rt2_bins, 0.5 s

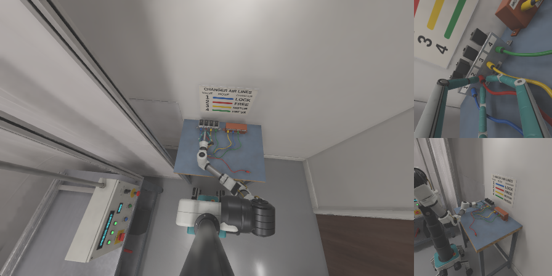R 648 73 45, 95 0 -31, -31 0 -95, 20, tips 0 -17 199, 16 6 198, -14 8 199. Base. Camera 37 3 1150, 44 4 -89, 9 -100 0

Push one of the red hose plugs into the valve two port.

0 128 128 128 128 128 128 223 128 128 128 128 128 128 128 128 128 128 128 128
